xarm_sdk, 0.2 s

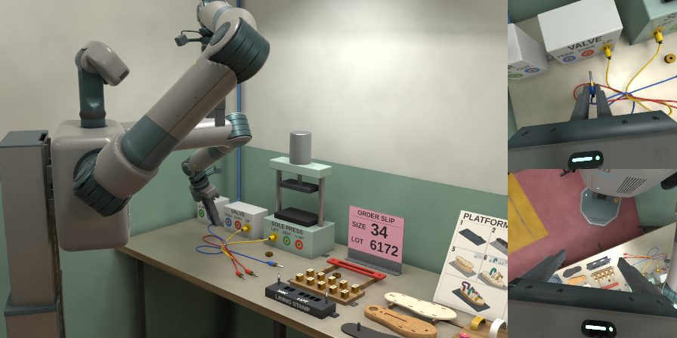R 357 -56 602, 0 0 -100, 0 100 0, 128. L 486 643 82, 35 15 -93, 40 -92 1, 14. Base. Camera 82 -1548 832, 24 94 -23, 97 -25 0
right.set_servo_cartesian([357.4, -56.0, 602.4, 180.0, -0.1, -180.0])
right.set_gripper_position(850)
left.set_servo_cartesian([486.0, 642.9, 82.3, 179.7, -22.2, 23.7])
left.set_gripper_position(95)
base.move(0.0, 0.0, 0.0)

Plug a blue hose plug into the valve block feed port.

right.set_servo_cartesian([357.5, -56.1, 602.3, 180.0, -0.1, -180.0])
left.set_servo_cartesian([494.9, 689.3, 63.7, 180.1, -22.4, 31.4])
left.set_gripper_position(0)
base.move(-0.2, -0.1, 0.0)
